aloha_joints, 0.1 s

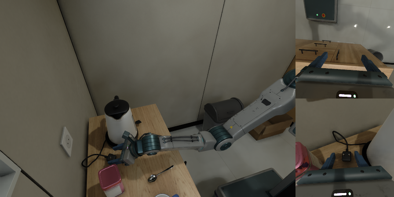R joints 51 -1 59 -24 -55 -154, 914 -299 56, 79 -32 -52, -38 -93 0, 62. L joints -21 143 123 128 -45 27, 450 379 152, 0 0 -100, 0 100 0, 110. Torso joints 629. Camera 835 126 701, -18 -76 -63, -96 26 -4
[-0.364, 2.499, 2.147, 2.229, -0.786, 0.480, 1.00, 0.887, -0.012, 1.029, -0.416, -0.966, -2.685, 0.56, 0.629]

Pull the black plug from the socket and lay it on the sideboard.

[-0.363, 2.499, 2.147, 2.228, -0.786, 0.480, 1.00, 0.846, -0.042, 1.242, -0.393, -1.173, -2.762, 0.56, 0.629]
